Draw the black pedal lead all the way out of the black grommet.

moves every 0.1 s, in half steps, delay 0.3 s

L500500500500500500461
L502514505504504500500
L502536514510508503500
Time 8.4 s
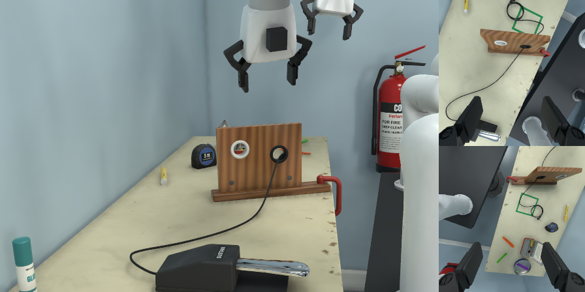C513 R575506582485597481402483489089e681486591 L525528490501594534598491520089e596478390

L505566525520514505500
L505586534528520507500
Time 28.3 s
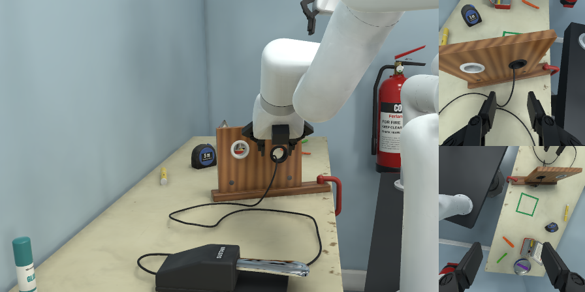C513 R575506582485597481402483489089e681486591 L531563507502572569600500497051e574480384

L500508518500488500500
L500518536500478500500
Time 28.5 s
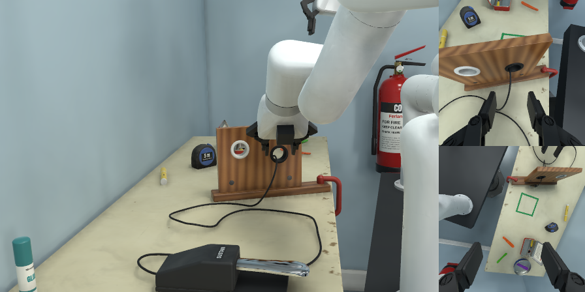C513 R575506582485597481402483489089e681486591 L532563508502572569600500497051e574480384

L502530546500474500500
L497532541500476500500
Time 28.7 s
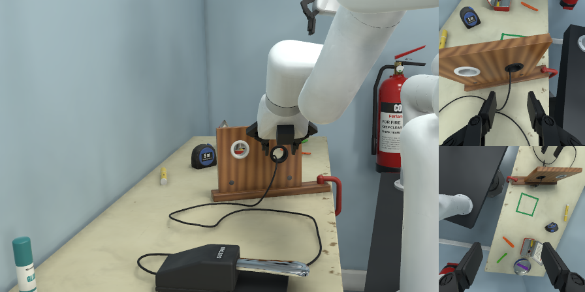C513 R575506582485597481402483489089e681486591 L532563508502572570600500497051e573480384

L497536532500486500500
L496534527
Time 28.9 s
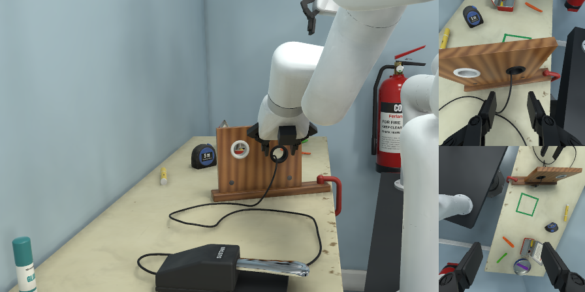C513 R575506582485597481402483489089e681486591 L533564511498572569600500504051e571478389

L496526513
L499510506
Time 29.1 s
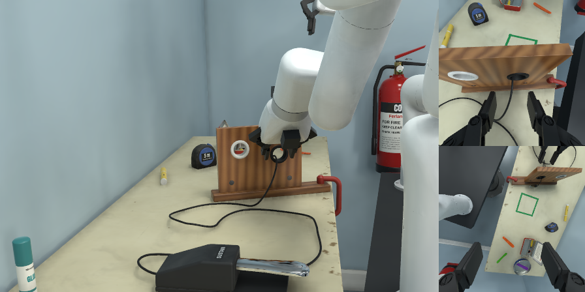C513 R575506582485597481402483489089e681486591 L532568515492572569599500512051e566476396

hold
hold
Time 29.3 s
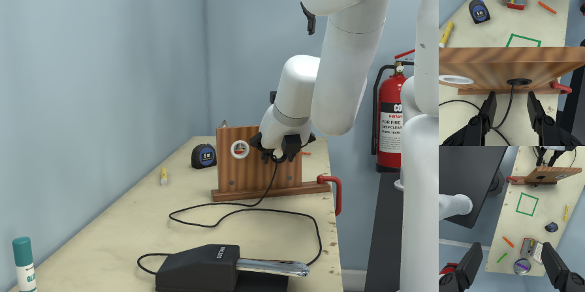C513 R575506582485597481402483489089e681486591 L532571518491572569599499514051e560476401

hold
L500500500500500500460
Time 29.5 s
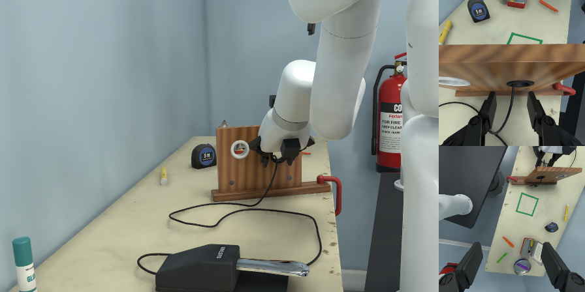C513 R575506582485597481402483489089e681486591 L532572519490572569599500514051e558476403

L500500500500500500460
L500500500500500500460
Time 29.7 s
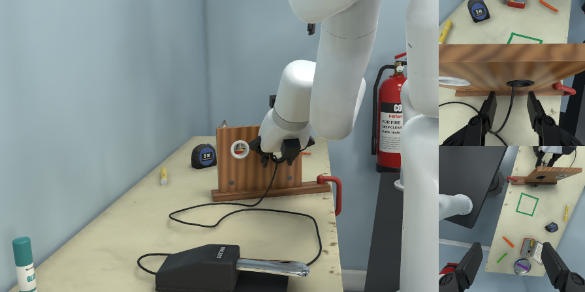C513 R575506582485597481402483489089e681486591 L532572519490572569599500514051e558476403

L500500500500500500461
hold
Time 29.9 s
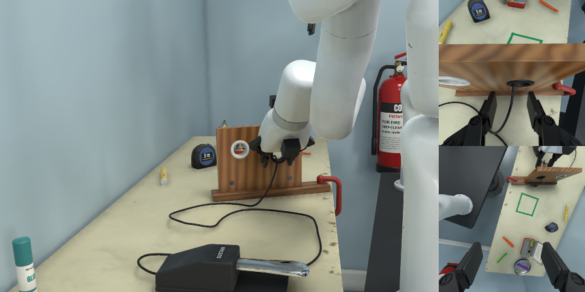C513 R575506582485597481402483489089e681486591 L532572519490572569599500514046e558476403

hold
L500510491
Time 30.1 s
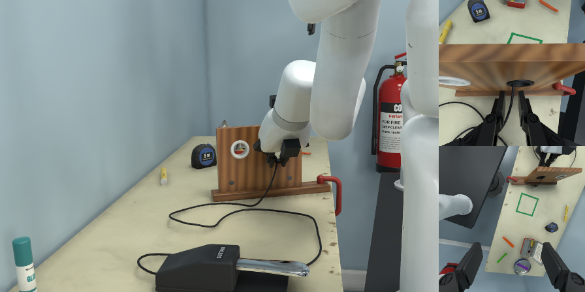C513 R575506582485597481402483489089e681486591 L532572519490572569599500514011e558476403

L501526476496506500500
L503544459494510499500
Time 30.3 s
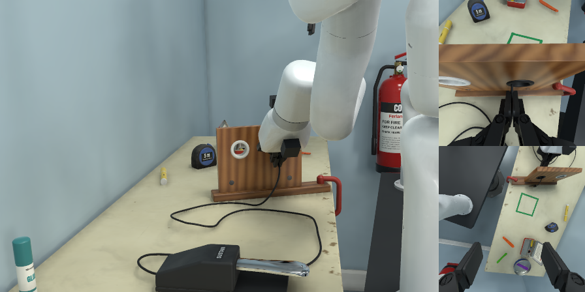C513 R575506582485597481402483489089e681486591 L532572519490572569599500514003e558476403

L503554450491512500500
L503558445491512500500
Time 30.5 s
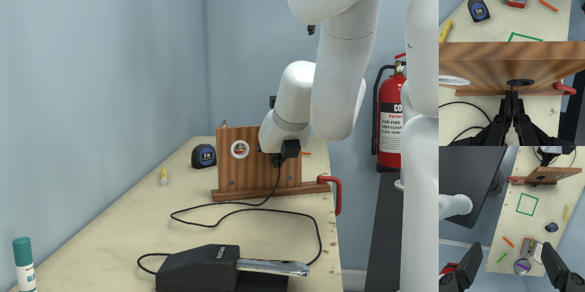C513 R575506582485597481402483489089e681486591 L532573518490572569599500514003e557476402

L503554445491512500500
L502544447492512498500
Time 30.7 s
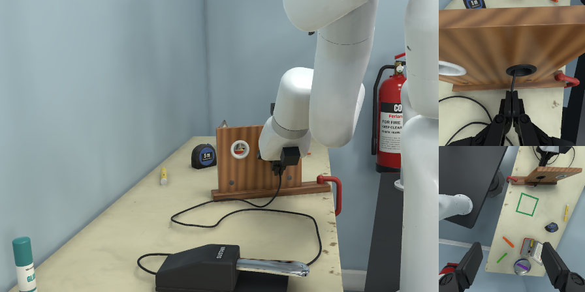C513 R575506582485597481402483489089e681486591 L532578514493574567600500510003e556477401

L502530456492510498500
L500526455490506497500
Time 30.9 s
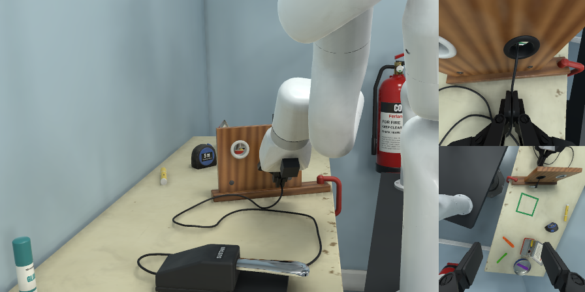C513 R575506582485597481402483489089e681486591 L532583509496575565600501506003e553479399

L504528448488504496500
L504528444488504496500
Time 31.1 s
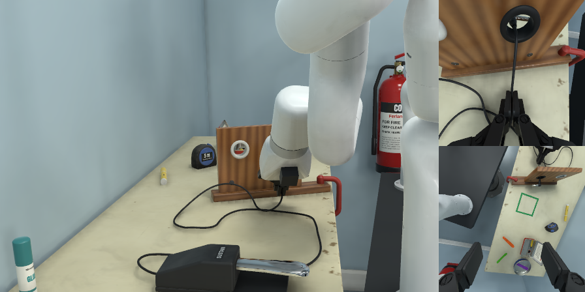C513 R575506582485597481402483489089e681486591 L532585505498576565600501501003e552480395

L494500468496506503500
L499504466496506500500
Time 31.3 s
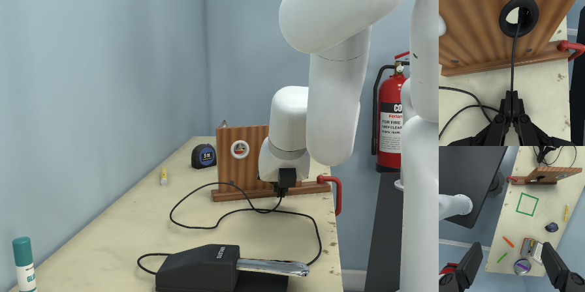C513 R575506582485597481402483489089e681486591 L532588501500578562600500500003e554480393

L498504463496506500500
L498502472
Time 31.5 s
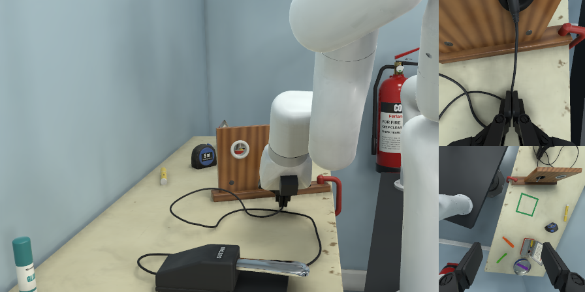C513 R575506582485597481402483489089e681486591 L532589497501579561600500498003e558480391

hold
hold
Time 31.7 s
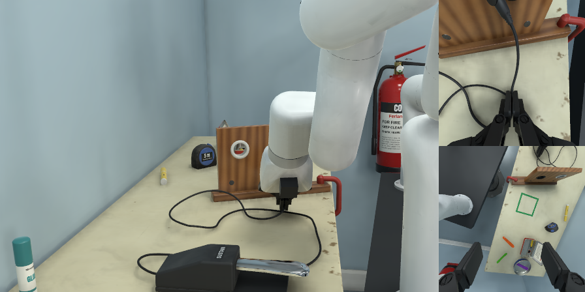C513 R575506582485597481402483489089e681486591 L532589493502580560600500495003e564480388

hold
hold
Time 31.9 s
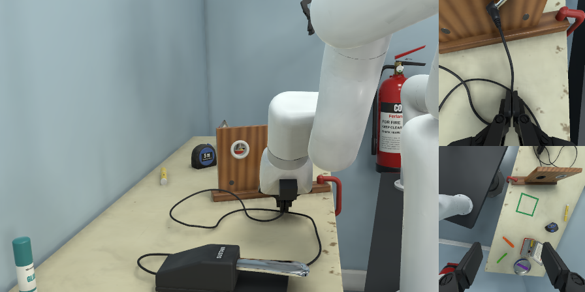C513 R575506582485597481402483489089e681486591 L532590491503581559600500494003e565480387

hold
hold
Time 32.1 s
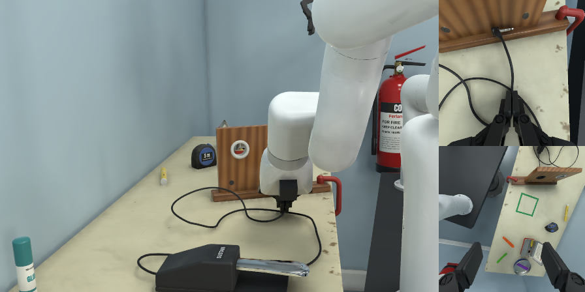C513 R575506582485597481402483489089e681486591 L532590491503581559600500494003e566480387

L491498487498502499500
L484498474498504499500
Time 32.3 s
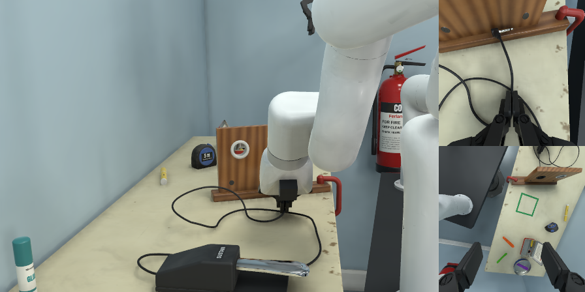C513 R575506582485597481402483489089e681486591 L532590491503581559600500494003e566480387

L476496463500506500500
L478496464500506500500
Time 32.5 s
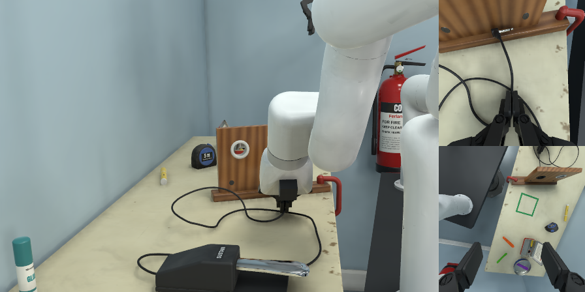C513 R575506582485597481402483489089e681486591 L532590491503581559600500494003e566480387

L474494462500504500500
L472496462498506499500
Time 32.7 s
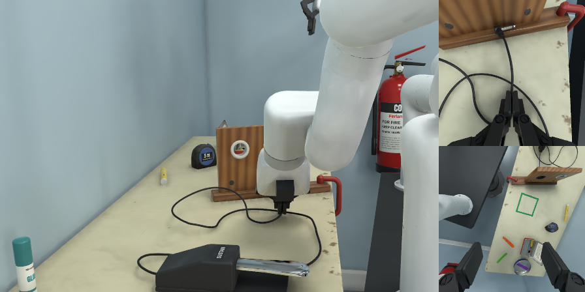C513 R575506582485597481402483489089e681486591 L530589488504581559600500493003e569480386

L461492454498508499500
L448490447499510497500
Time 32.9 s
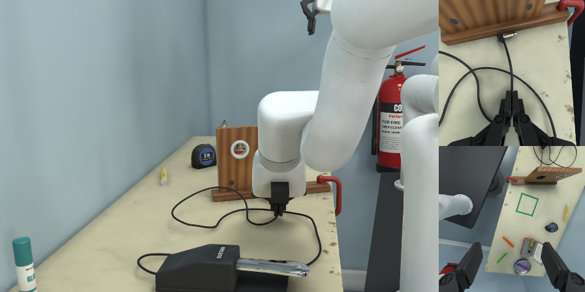C513 R575506582485597481402483489089e681486591 L527589484505581559600501491003e573481383

L442486442501510498500
L440488441498510499500
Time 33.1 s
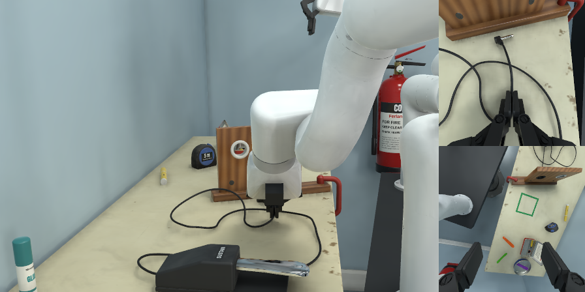C513 R575506582485597481402483489089e681486591 L525588481506581558599500489003e575481382

L447488449498508499500
L457490461498508499500
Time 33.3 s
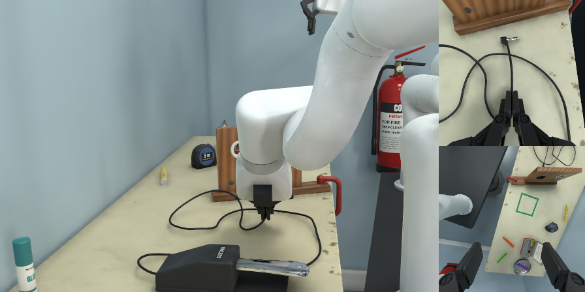C513 R575506582485597481402483489089e681486591 L520587475509581558599500485003e577481381

L477494475
hold
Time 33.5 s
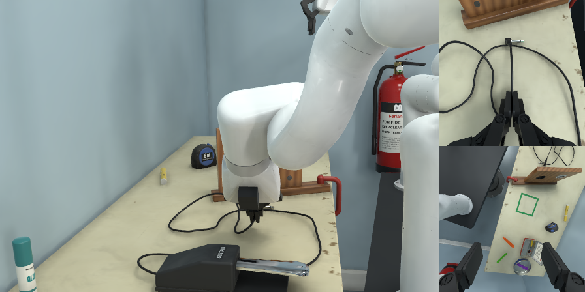C513 R575506582485597481402483489089e681486591 L514586470510581558598500482003e578482381

L498500499
L497500501
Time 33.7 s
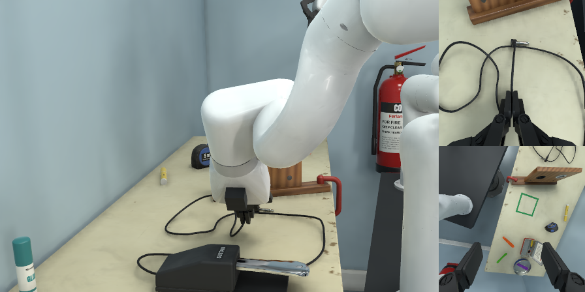C513 R575506582485597481402483489089e681486591 L510585466512581558598500480003e577481381

hold
hold
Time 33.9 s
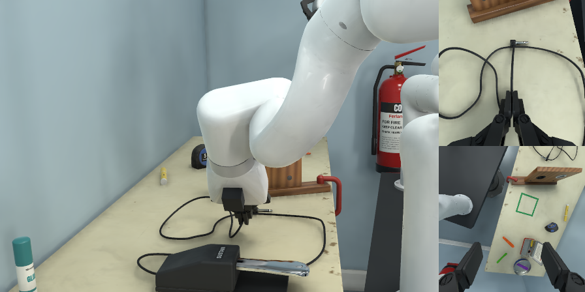C513 R575506582485597481402483489089e681486591 L510585465512581557598499480003e577481382

L500500500500500500540
L500500500500500500540
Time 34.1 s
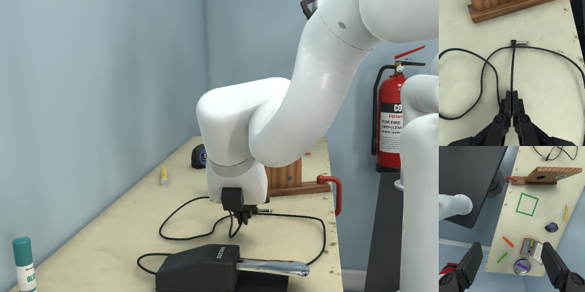C513 R575506582485597481402483489089e681486591 L510585466512581557598499480003e577481382

L500500500500500500540
L500500500500500500529
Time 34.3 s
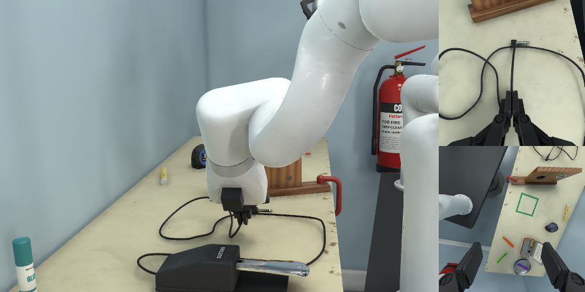C513 R575506582485597481402483489089e681486591 L510585466512581557598499480004e577481382

hold
hold
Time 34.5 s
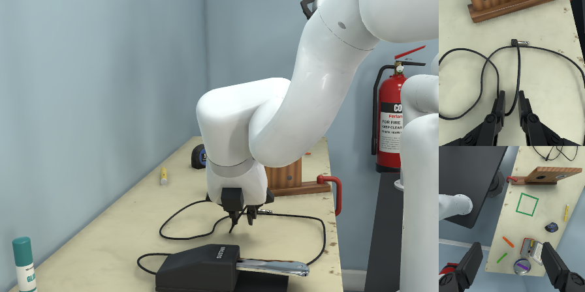C513 R575506582485597481402483489089e681486591 L510585466512581557598499480031e577481382

L499488497
L498466490
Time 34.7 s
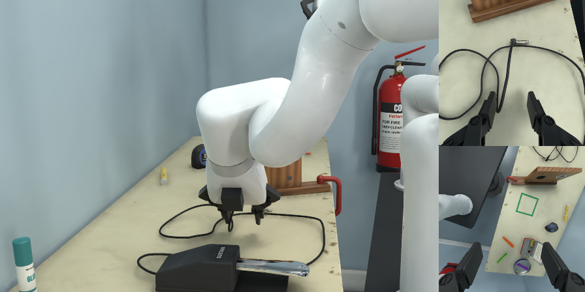C513 R575506582485597481402483489089e681486591 L510585466512581557598499480050e577481382

L496436480
L494412472
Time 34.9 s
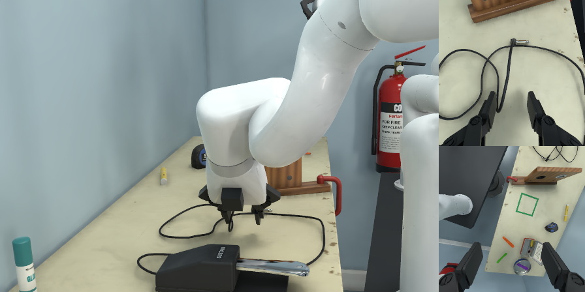C513 R575506582485597481402483489089e681486591 L510585466512581557598499480050e577481382

L492396467
L493392465
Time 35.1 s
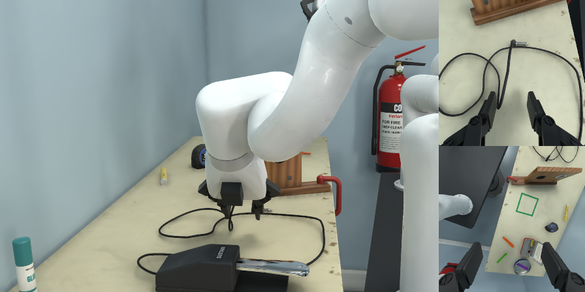C513 R575506582485597481402483489089e681486591 L509581464512581557598500480050e580482381

L496404469
L496424476
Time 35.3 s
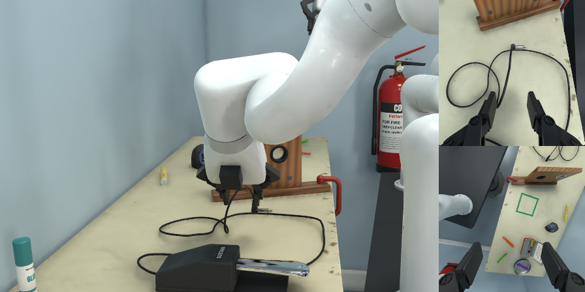C513 R575506582485597481402483489089e681486591 L508569461511581557598500480050e589485378

L496450485
hold
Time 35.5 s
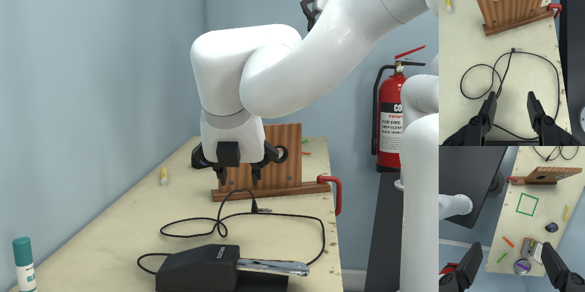C513 R575506582485597481402483489089e681486591 L508560458511581557598500480050e594487376

hold
hold
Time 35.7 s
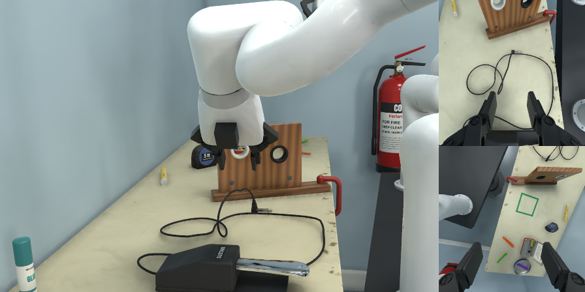C513 R575506582485597481402483489089e681486591 L508555456511581557598500480050e596487376

L500500500500500500500
hold
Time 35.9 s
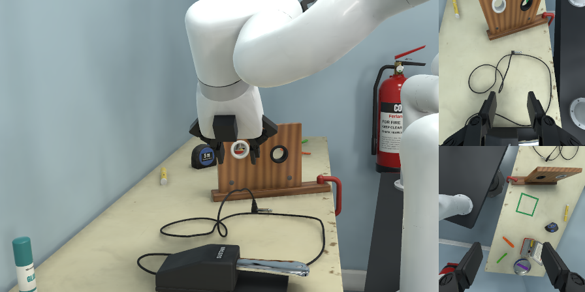C513 R575506582485597481402483489089e681486591 L507553456512581557598500480050e596488375

hold
hold
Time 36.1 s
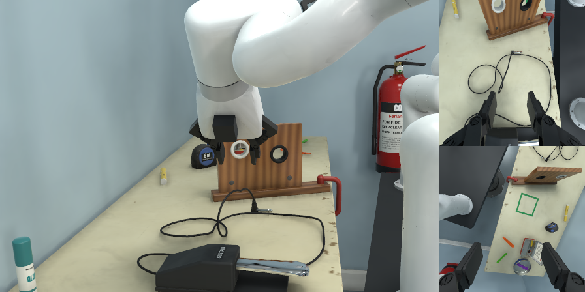C513 R575506582485597481402483489089e681486591 L508553456512581557598500480050e596488375

hold
hold
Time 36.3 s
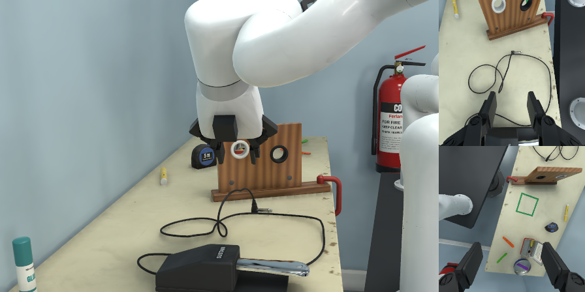C513 R575506582485597481402483489089e681486591 L508553456512581557598500480050e596488375

hold
hold
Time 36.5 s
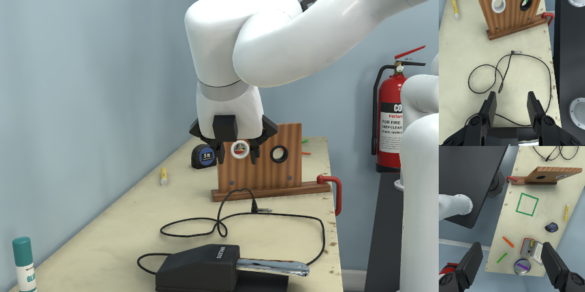C513 R575506582485597481402483489089e681486591 L508553456512581557598500480050e596488375

hold
hold
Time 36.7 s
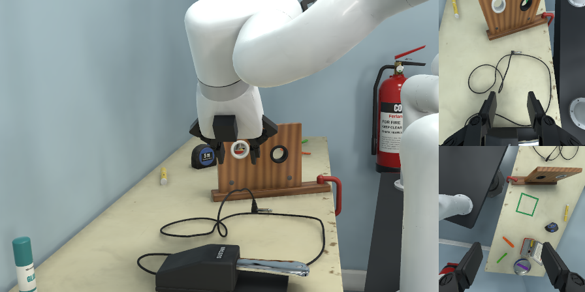C513 R575506582485597481402483489089e681486591 L508553456512581557598500480050e596488375

done
